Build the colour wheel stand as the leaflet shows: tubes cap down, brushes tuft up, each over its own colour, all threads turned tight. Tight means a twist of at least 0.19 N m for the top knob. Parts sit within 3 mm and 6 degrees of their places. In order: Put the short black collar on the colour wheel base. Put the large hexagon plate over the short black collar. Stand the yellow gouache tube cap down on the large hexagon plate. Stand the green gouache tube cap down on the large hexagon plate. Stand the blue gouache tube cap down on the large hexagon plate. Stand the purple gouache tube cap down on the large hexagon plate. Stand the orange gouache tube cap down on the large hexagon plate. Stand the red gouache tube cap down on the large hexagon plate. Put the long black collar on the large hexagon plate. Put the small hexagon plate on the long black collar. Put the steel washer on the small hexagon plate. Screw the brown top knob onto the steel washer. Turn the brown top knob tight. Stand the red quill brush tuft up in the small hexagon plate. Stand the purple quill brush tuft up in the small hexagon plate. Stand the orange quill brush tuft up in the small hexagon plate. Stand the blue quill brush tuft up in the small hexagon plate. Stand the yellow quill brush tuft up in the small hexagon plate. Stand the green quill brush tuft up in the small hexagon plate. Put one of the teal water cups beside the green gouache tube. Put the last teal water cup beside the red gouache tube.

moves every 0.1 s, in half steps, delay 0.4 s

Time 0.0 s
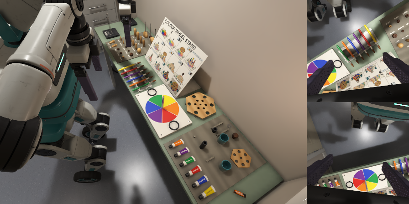C555 R446612346500600500492500600128e441557272 L465627438500600500492500600128e404553481

hold
R500494500 L500494500
R500480500e500482500 L500480500e500482500
R500464500e500464500 L500464500e500464500
R500454500e500456500 L500454500e500456500
R500454500e500458500 L500454500e499456498
R500458500e500458500 L500458500e500458500
R500470500e502462499 L500470500e501462502
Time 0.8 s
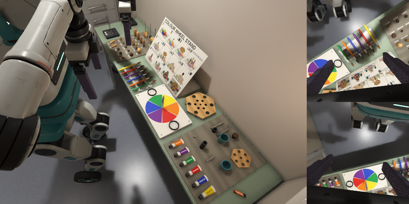C555 R446609346500600500492500600128e441556272 L465623438500600500492500600128e404552481

Re502480499
L500498500
L500500500
hold
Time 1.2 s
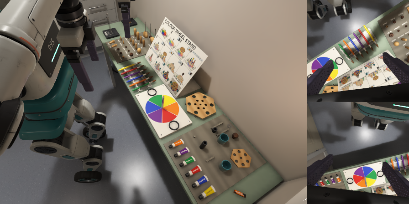C555 R446599346500600500492500600128e441546272 L465614438500600500492500600128e404542481

hold
hold
L501498502500498500500
L500496507499494498500
L499494516496490498500
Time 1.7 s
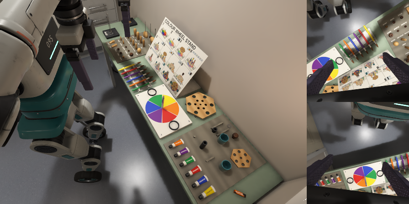C555 R446599346500600500492500600128e441543272 L465613438500600500492500600128e404540481

L498492524496484498500e477504512
L498490531493478498500e471502514
L496488535490474497500e463508520
L494488539488468497500e457514522
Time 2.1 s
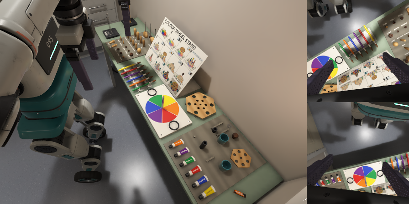C555 R446599346500600500492500600128e441543272 L465612439501600499489501599128e404540482

L494488542486464495500e452518526
R500498500 L492490543482462496500e449524528
L489494543478460497500e447532529
L488496541476458498500e449538528
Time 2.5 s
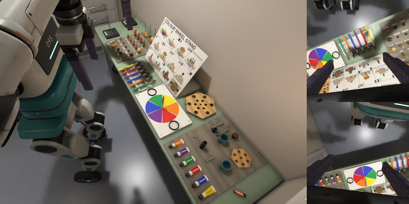C555 R446599346500600500492500600128e441543272 L465610446504600493472508596128e397541486

L489500536473458500500e451546528
L490504527468460501500e457554529
L493508518465462503500e463562527
L495512506462464506500e473566525
